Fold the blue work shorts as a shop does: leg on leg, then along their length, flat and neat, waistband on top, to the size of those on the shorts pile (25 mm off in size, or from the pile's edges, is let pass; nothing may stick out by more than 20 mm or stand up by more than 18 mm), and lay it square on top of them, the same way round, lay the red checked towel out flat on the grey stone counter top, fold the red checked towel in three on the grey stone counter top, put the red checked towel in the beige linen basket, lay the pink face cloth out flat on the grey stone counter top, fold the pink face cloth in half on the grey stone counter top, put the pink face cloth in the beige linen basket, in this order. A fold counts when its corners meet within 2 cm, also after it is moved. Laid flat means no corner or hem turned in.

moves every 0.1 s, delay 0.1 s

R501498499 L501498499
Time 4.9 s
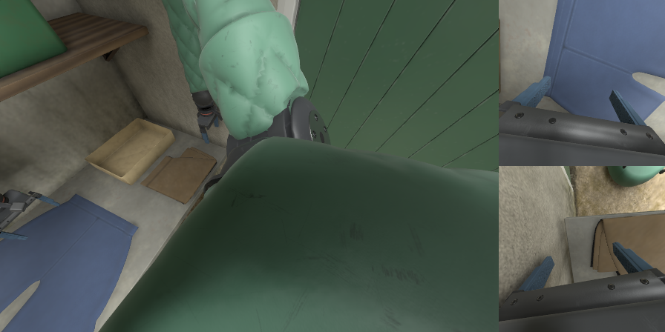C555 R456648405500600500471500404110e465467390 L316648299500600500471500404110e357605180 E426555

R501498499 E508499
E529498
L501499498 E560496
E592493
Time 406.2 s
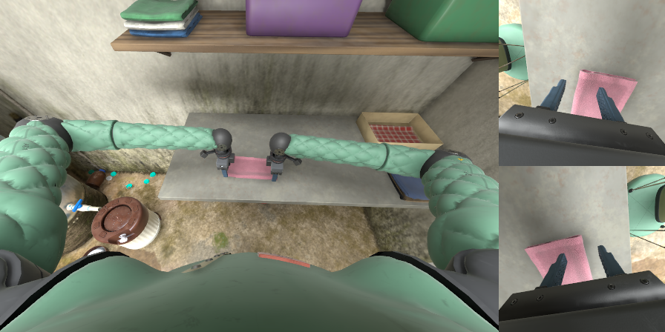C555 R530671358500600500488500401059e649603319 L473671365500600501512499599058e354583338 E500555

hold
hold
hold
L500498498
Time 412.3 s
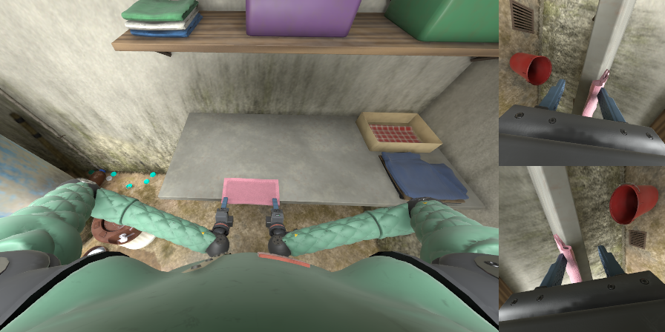C554 R530690329504539592498592461059e646633294 L472690331505539592502408539061e356626313 E500555

R500499499
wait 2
L500499500
L500500500
L500500500
hold
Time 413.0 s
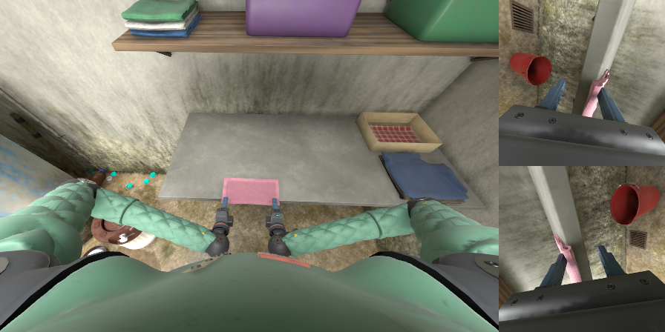C554 R530690329504539592498592461059e646633294 L472690332505539592502408539061e356625313 E500555

hold
R500497499 L500497499
R500495499500500500497 L500494499500500500496
R500493499 L500493500
R500492500500500500488 L500493500500500500488
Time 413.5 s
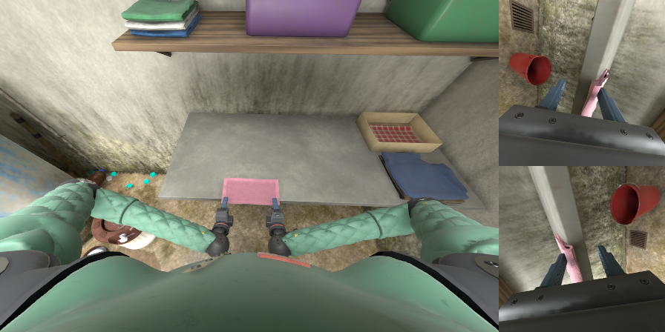C554 R530689329504539592498592461059e647633294 L472689332505539592502408539061e356625313 E500555

R500492500e501495505 L500492500
R500493500500500500491 L500492500500500500491
R500494500 L500494500
R500495500500500500492 L500495500500500500492
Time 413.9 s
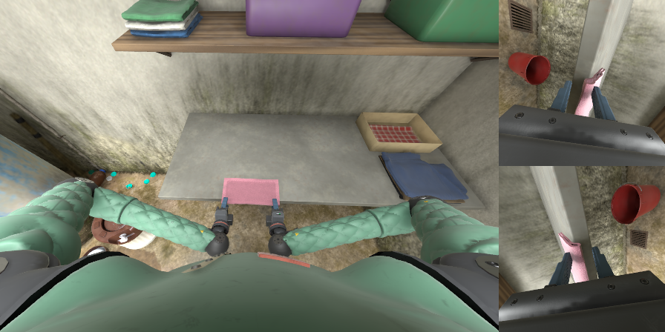C555 R530686329504540592498592461038e647632295 L472686332505539592502408539038e355624313 E500555

R500495499 L500495500
R500495499500500500493 L500496499500500500493
R500495499 L500496498
R500496498501500500492 L500496498501500500493
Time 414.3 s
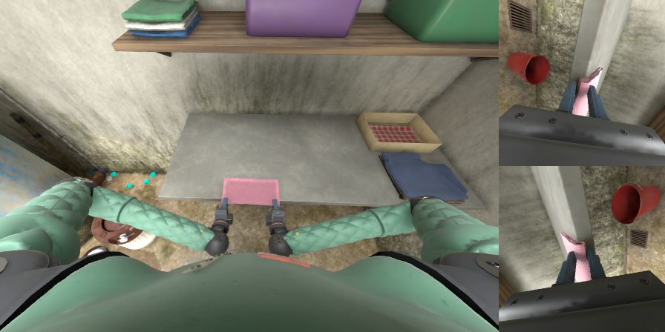C555 R530685329504540592498592460023e647631295 L472685332505539592502408539023e355624313 E500555

R500497498 L500497498
R500498498500500500493 L500498498500500500492
R500498498 L500498498
L500498498500500500497
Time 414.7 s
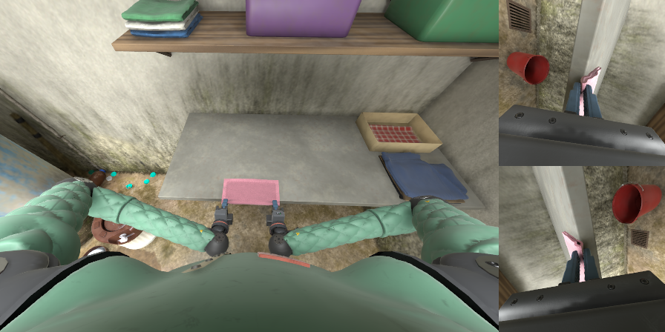C555 R530684329504539592498592461009e647631295 L472684332505539592502408539008e355624313 E500555

R500499498500500500495
R500499498500500500495
hold
hold
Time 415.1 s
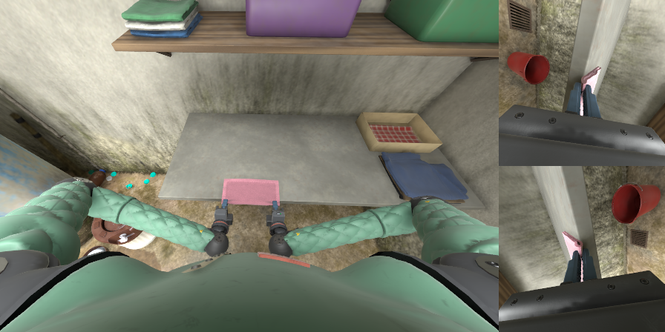C555 R530684329504540592498592460005e648631294 L472684332505539592502408539007e355624313 E500555

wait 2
R500494501499500500500 L500494500498500500500
R500488502497500500500 L500488502496500500500
R500482506495501500500e503491509 L500482507495500500500e495486508
R500478509493501500500e503488512 L500478511493500500500e493482511
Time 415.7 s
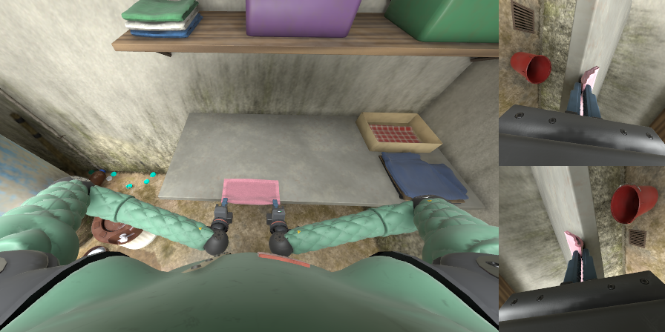C555 R530681329504542591498591458005e648630295 L472682332505542591502409542007e354622313 E500555

R500478512492501500500e505486512 L500478513492500501500e493481510
R500478515492500500500e505485512 L500478514492500501500e493480510
R500479516492500500500e505484512 L500478515492500500500e493479511
R500480516492500501500e505484513 L500479517492500500500
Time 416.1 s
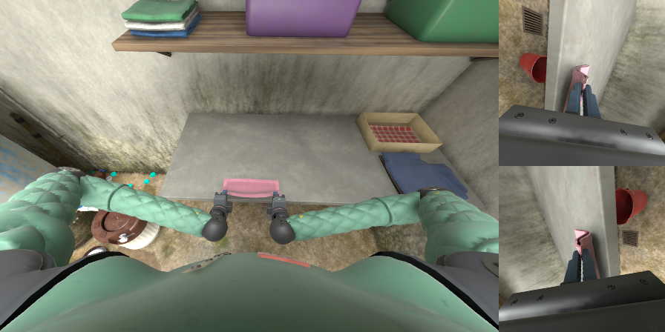C555 R530671336505553585498585447005e650625299 L472671339505553584503415553006e351615317 E500555

R500479516492500501500e504483513 L500480517492500500500
R501479517492500500500 L501480517493500500500
R501480517493500500500 L502480516494500500500
R502481517494499500500 L502480516494499500500
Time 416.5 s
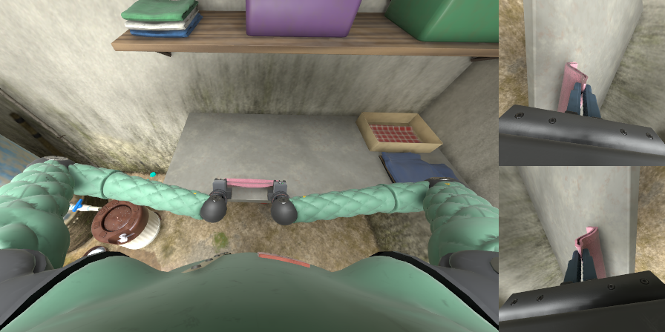C555 R530663343504563578497578437005e652618304 L473663346504563578503422563006e349606321 E500555

R503480517495499500500 L503480517494499500500
R505481517495500500500 L504481517494500500500
R506481518494500500500 L505481517494500501500
R506481519494499500500e507477510 L506481517495499501490e506483516
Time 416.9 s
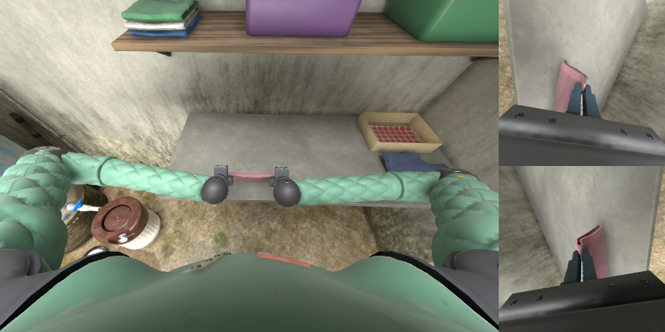C555 R532655351504569572497572431005e654611308 L474655354504570571503429570005e349600325 E500555

R506483519496499501500e507477508 L507483517496499500500
R507484520497499500500 L508484518496498500500
R509484520498498500500 L509485517
R512484520499498500500 L511485516499498500500
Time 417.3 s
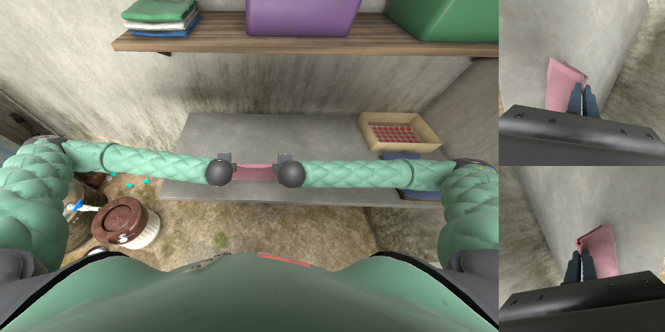C555 R535648360502574568498568426005e658602310 L478648362502574567502433574005e352594331 E500555

R514486519499498500500 L513486515500497500500
R515487519500497500500 L515487515500497500500
R515488518500497500500 L516488514500498500500
R517488519500498500500 L517488514500498500500
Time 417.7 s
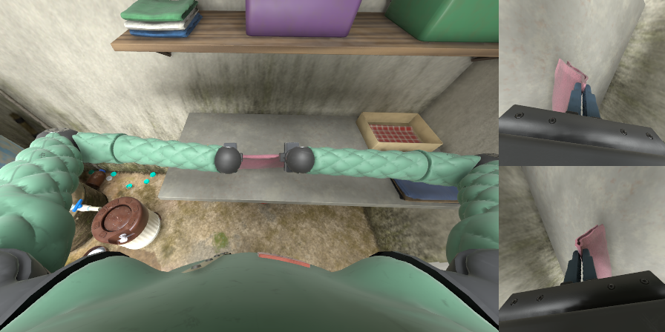C555 R540643367500575567500567425005e663594308 L483644368499575566500434575005e358593337 E500555

R517489518500498500500 L517489513500498500500e519496517
R516490517500498500500 L516490512500498499500
R509493509 L510493507
R502496502
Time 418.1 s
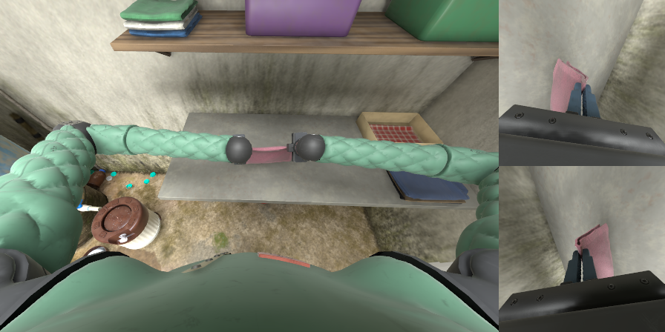C555 R548639376498575566503567425005e669586303 L491639374498575566497434575005e366592344 E500555

hold
hold
hold
hold
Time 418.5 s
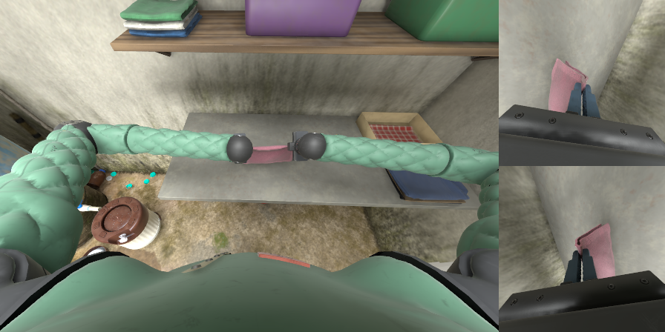C555 R549638376498575567503567425005e669586303 L491639375498575566497434575005e367592344 E500555

R508496507500499500500 L508495505500499500500
R515492515500498500500 L515492510499498500500
R519490518499498500500 L519491513499497500500
R518491517499498500500e508484495 L519491513
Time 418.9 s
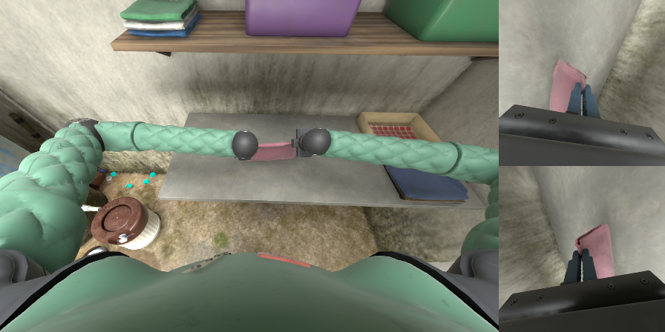C555 R553637381496575566504566425005e672583300 L496637378496576565495434575005e371592347 E500555

R517491518500497500500 L517491513500498500500
R516491518 L516491513500497500500
R517491517500497499500 L518491513501497500500
R518491518500497499500 L519492512501497500500e524497513
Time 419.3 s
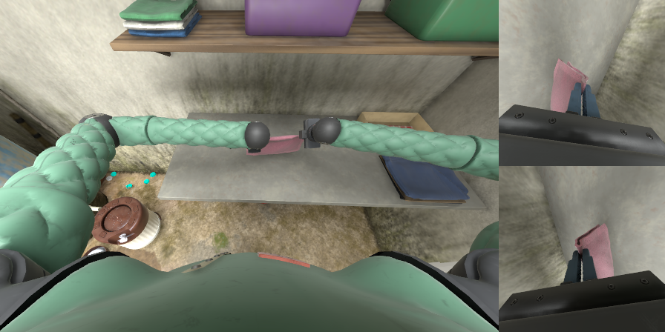C555 R560634388494575566506566425005e675577297 L502634383494576565493435575005e380592352 E500555

R518491518501497500500 L519492512500497500500
R519492518501497500500 L519492513500497499500
R518493517500497500500 L519493512501497499500
R518492518500497500500 L519493512501497500500
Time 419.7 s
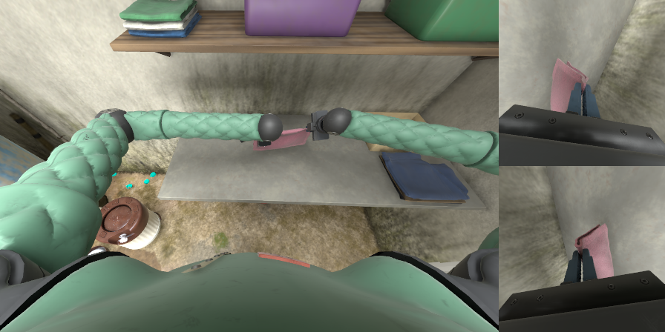C555 R570631397491575566510566426005e678572292 L512631390491575565489434575005e390591357 E500555

R518492517501497500500 L519492512
R518492517501497500500 L519492512500498500500
R519493517500497500500 L520493512500497499500
R519494517500497500500 L520494512501497499500
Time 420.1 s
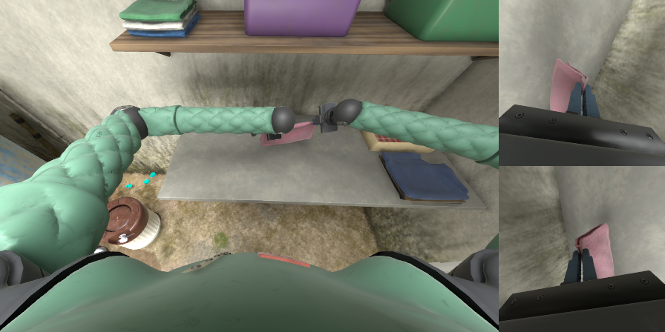C555 R577628404488575566513567427005e680569289 L520629395489575565487434574005e400590360 E500555

R519494517501498500500 L520494511501497500500e528498508
R519493516501498499500 L520494511501497500500e528496508
R519493516501497499500 L520495511501497500500
R520494517500497500500 L521495510500497500500
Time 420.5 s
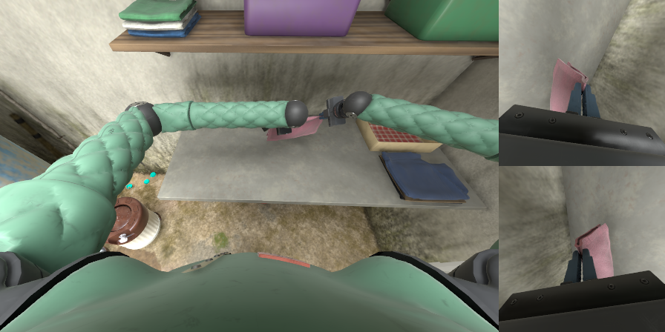C555 R587626413486574565516567427005e681566287 L531627401485575565484433573005e411589363 E500555

R520496516500497500500 L521495510500497499500
R519495516501497500500 L521495510501497499500
R515496512501498500500e499496504 L517497508501498500500
R511496508 L512497505
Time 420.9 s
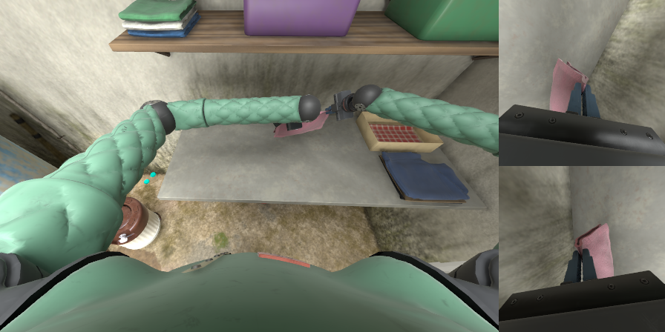C555 R595625419483574565519567428005e682564285 L539625405483575564480433572005e422589365 E500555

R504497503500499499500 L504497502
hold
R498498499
hold
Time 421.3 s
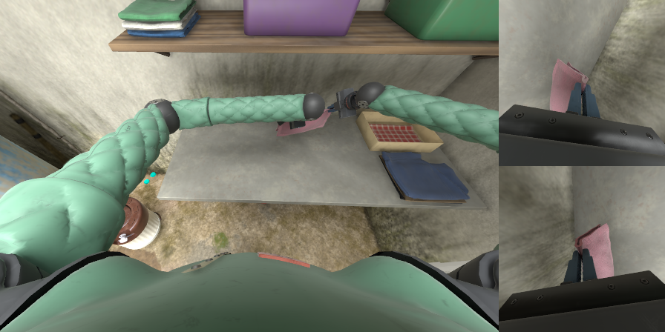C555 R598625422482574565520567429005e682563285 L542625407482574565480433572005e425589365 E500555

L500499498500499500500
hold
hold
hold
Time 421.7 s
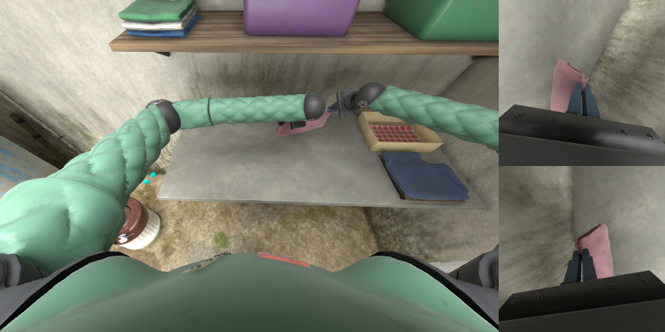C555 R598625422482574565520567429005e682563285 L542625406482574564480433572005e426589366 E500555

hold
hold
hold
hold
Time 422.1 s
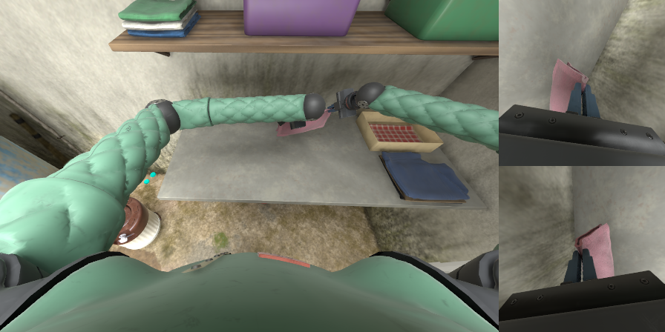C555 R598625422482574565520567429005e682563285 L542625406482574564480433572005e426589366 E500555

hold
hold
Re497506505
Re496514504
Re496519502
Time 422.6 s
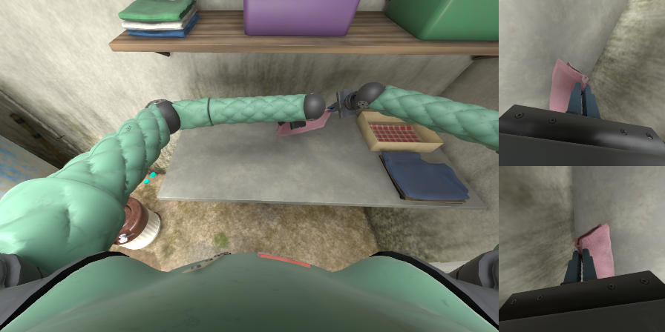C555 R598625422482574565520567429005e682563285 L542625406482574564480433572005e426589366 E500555

Re496521501
Re496520501
Re495521502
Re495522501
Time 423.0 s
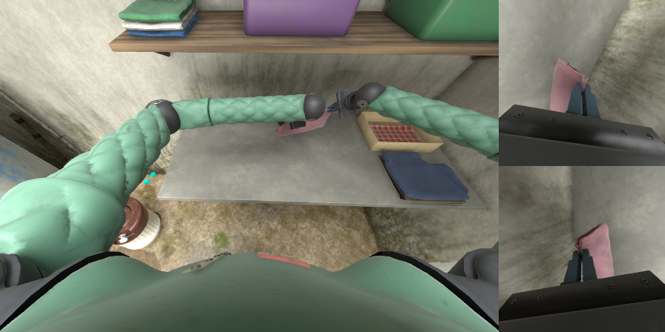C555 R598625422482574565520567429005e681570284 L542625406482574564480433572005e426589366 E500555

Re494523501
Re494522501 L499498499
Re493524501
Re492526501
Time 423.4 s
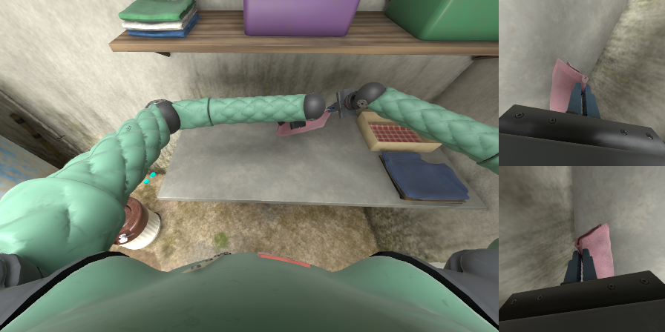C555 R598625422482574565520567429005e680578282 L542625407482574564480433571005e426589366 E500555

Re492525501
Re491525502
Re490527501
Re489528501
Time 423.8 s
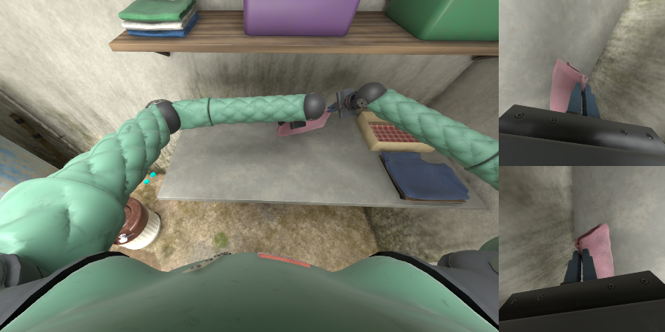C555 R598625422482574565520567429005e678588281 L542625407482574564480433572005e426589366 E500555

Re488529501
Re486531501
Re485531501
Re484532502
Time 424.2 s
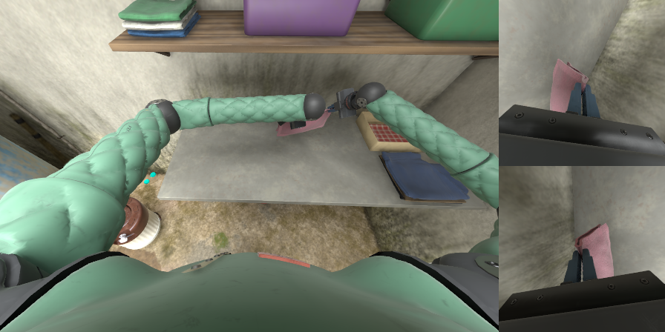C555 R598625422482574565520567429005e674599279 L542625407482574564480433572005e426589366 E500555

Re482533502
Re480534502
Re478534502
Re477534503
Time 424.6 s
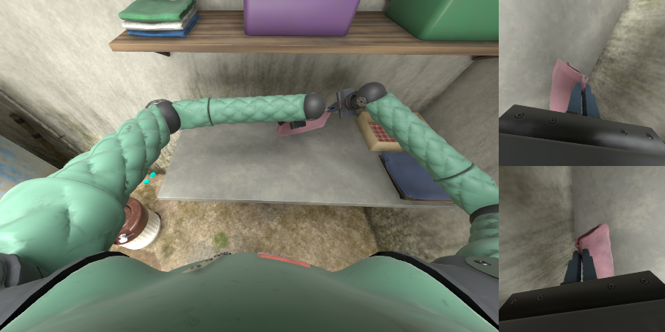C555 R598625422482574565520567429005e668611278 L542625407482574564480433572005e426589366 E500555

Re474535504
Re472535504
Re471534505
Re469533506
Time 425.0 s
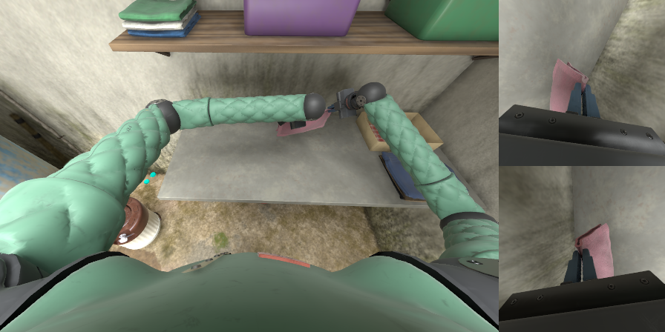C555 R598625422482574565520567429005e659626278 L543625407482574564480433572005e426589366 E500555

Re468531506
Re467529507
Re468527507
hold
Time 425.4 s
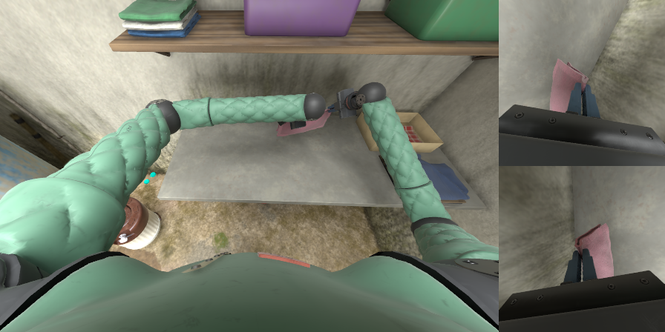C555 R598625422482574565520567429005e646639279 L543625407482574564480433572005e426589366 E500555

hold
hold
hold
hold
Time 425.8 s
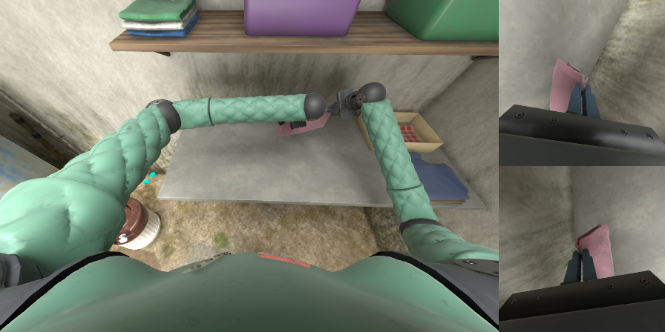C555 R599625422482574565520567429005e642643280 L543625407482574564480433572005e427589366 E500555

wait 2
B500499500
B501494497
B503488493
B505482490
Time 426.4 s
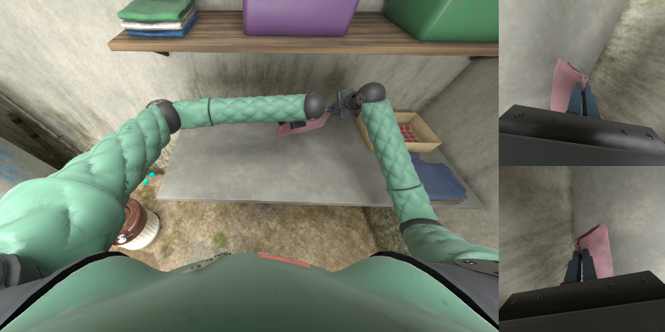C555 R599624422483574565520567429005e643642280 L543625407482574564480433571005e427589365 E500555

B506476488
B507471485
B507466481
B508462479
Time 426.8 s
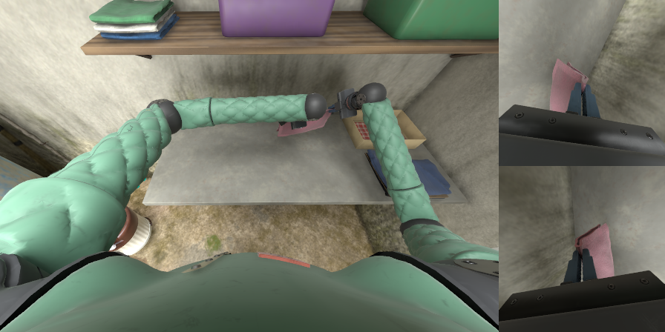C555 R599625422482574565520567429005e641642280 L544625407482574564480433572005e425589365 E500555

B510457477
B510454475
B510453474
B511451473
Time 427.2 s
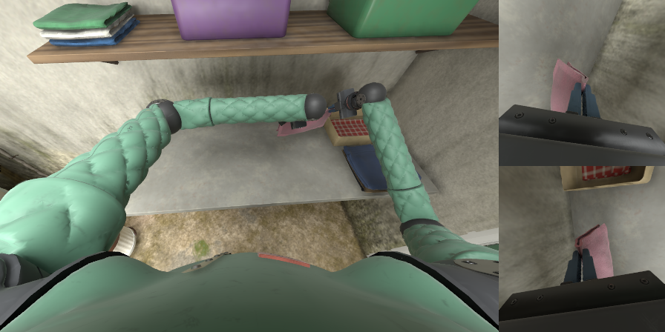C555 R599625422482574565520567429005e640642280 L543625407482574564480433572005e424589364 E500555

B511450473
B511449473
B511451473
B510453474
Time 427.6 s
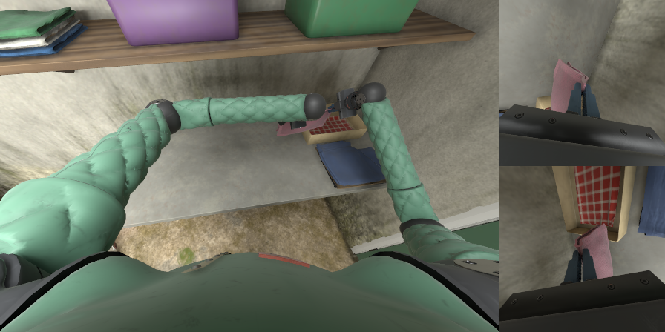C555 R599625422482574565520567429005e639642280 L543625406482574564480433571005e423589364 E500555

B510455475
B510456476
B508462479
B507466482
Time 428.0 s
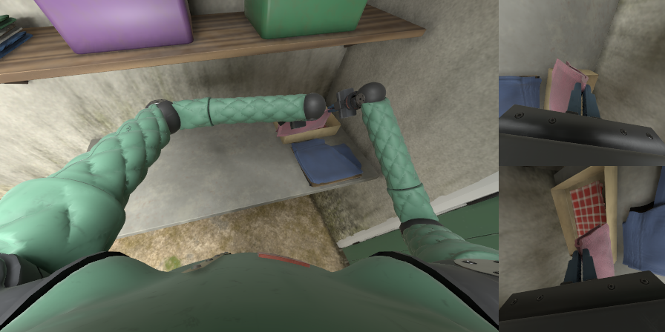C555 R598625422482574565520567429005e639642280 L542625406482574564480433571005e423589364 E500555

B507470484
B506475486
L499499499500501500500 B504481490
B503487493
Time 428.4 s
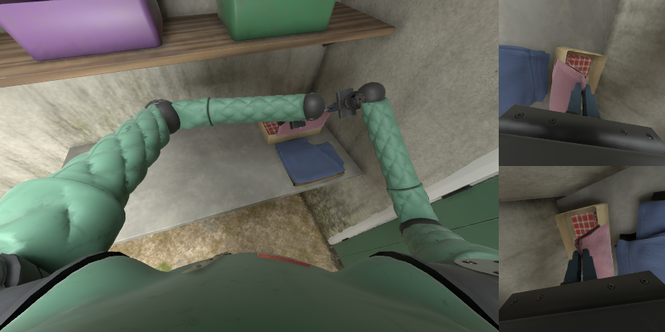C555 R598625422482574565520567429005e641642280 L542625406482574564479433571005e425589365 E500555

L498498499 B502493496
hold
hold
hold
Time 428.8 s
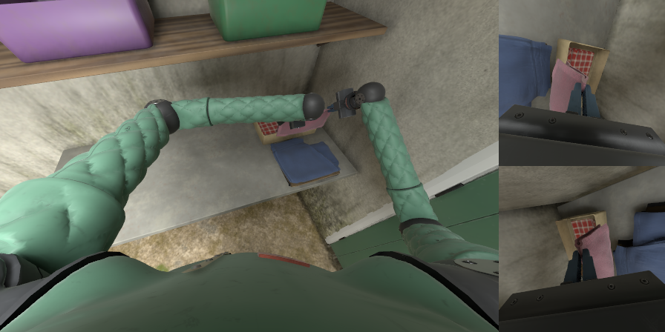C555 R598625422482574565520567429005e641642280 L542625407482574565480433572005e425589365 E500555

hold
hold
hold
hold
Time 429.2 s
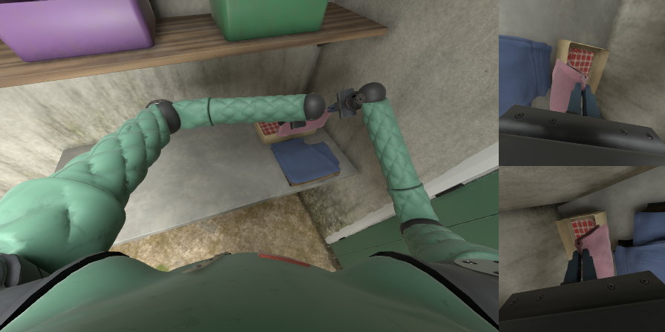C555 R599625422482574565520567429005e642642280 L543625407482574565480433572005e427589366 E500555

hold
hold
hold
hold
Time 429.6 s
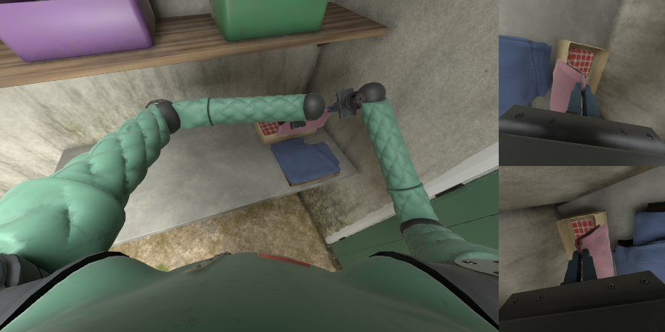C555 R598625422482574565520567429005e642642280 L543625407482574565480433572005e426589366 E500555

hold
hold
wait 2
R497498503 L497498503
R495498508 L495498508
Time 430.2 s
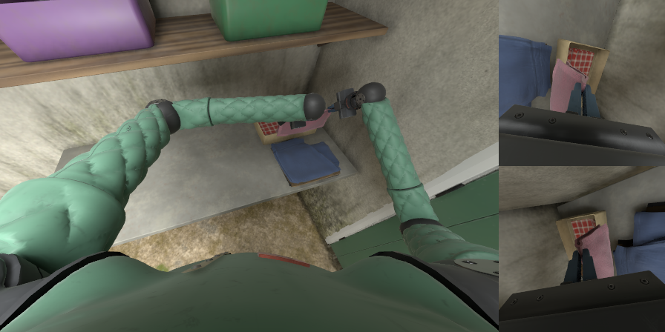C555 R598625422482574565520567429005e642642280 L543625407482574565480433572005e426589366 E500555

R493498514 L493499513
R492498517 L492499517
R491499519 L491498519
R491498519500500500500 L491498519
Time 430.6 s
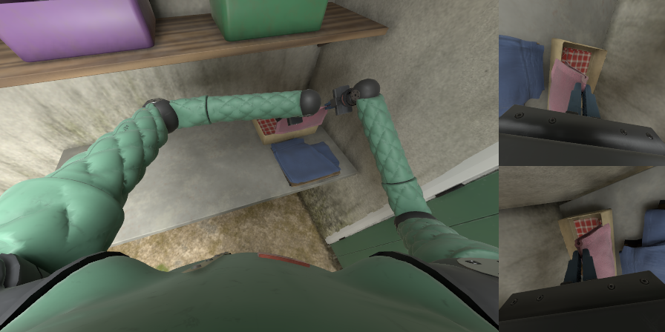C555 R596625428482574565520567429005e640642285 L541625412482574564480433572005e425588366 E500555

R492498518e485499523 L492498518
R492498517499500500500e484499522 L492498517500500500500
R491498518 L492498518
R491498519 L491499518
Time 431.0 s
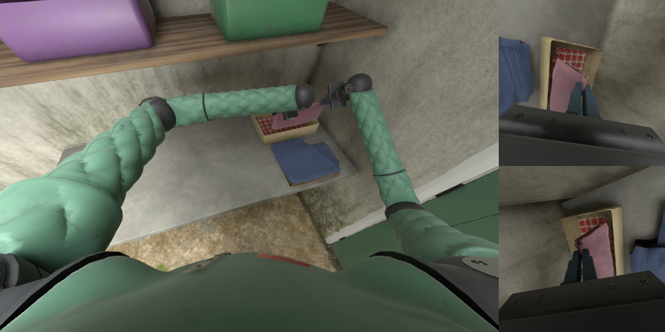C555 R593625436482575564520566428005e635641293 L538625421482574564480433572005e422587366 E500555

R491498519 L491500518499500500500
R491499519 L492499518
R492499519 L492498519e502495502
R492499518 L492499518
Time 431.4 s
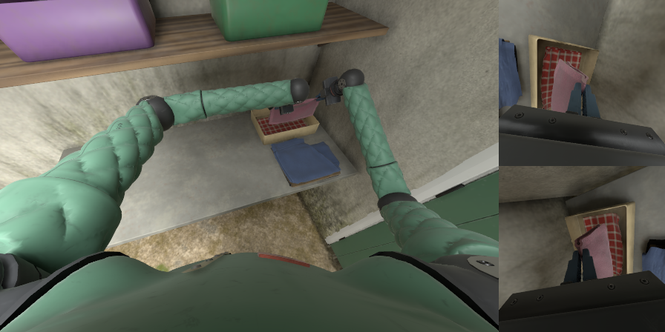C555 R590625445482575564521566428005e631639301 L534626430482575563480434572005e421586366 E500555

R492498518 L491499518
R492499518499500500500 L492499518500500499500
R492499518 L492499519499500499500
R492500519499500499500 L492500519
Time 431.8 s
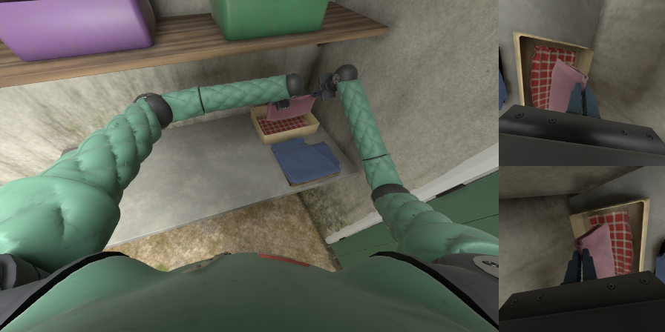C555 R587626455482576563521565427005e627637308 L531626439482576563479435573005e420584366 E500555

R492500519498500499500e481493523 L492500518499500500500
R492502518 L492501517498500499500
R492503517498501499500 L492503517498500499500
R492504517498500499500 L492505518498500500500
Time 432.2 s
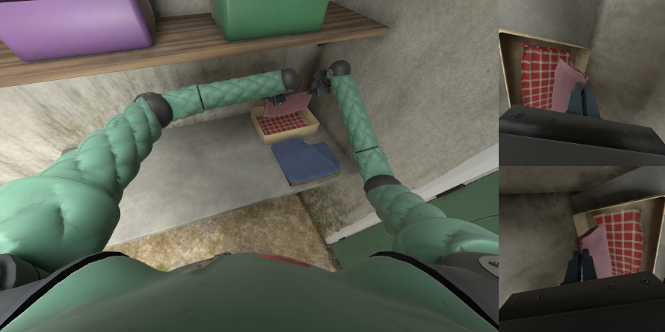C555 R584628463482577561521563426005e621635315 L528627448483577561478437574005e420583366 E500555

R493504518498500499500 L493505517498500499500
R494506517 L493506516498500499500
R493506517498500499500 L493507516498500499500e511501501
R493508516498500499500 L494508516498500499500e512501501
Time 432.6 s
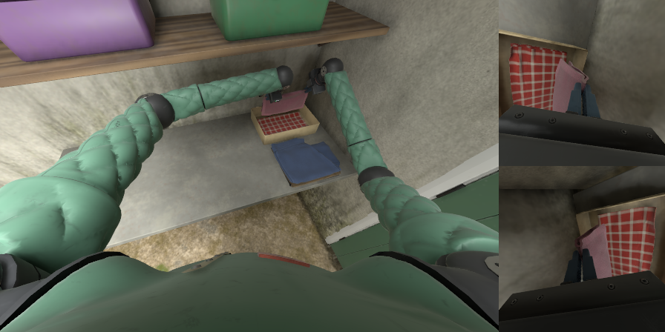C555 R581631472483579559522561424005e616631322 L526631456483580558478439576005e421584366 E500555

R494509515497500499500 L494509515498501499500
R494512513497500499500 L494512513497501499500
R495512512497500499500 L495513512497500499500
R495515510496500499500 L495516510496500499500
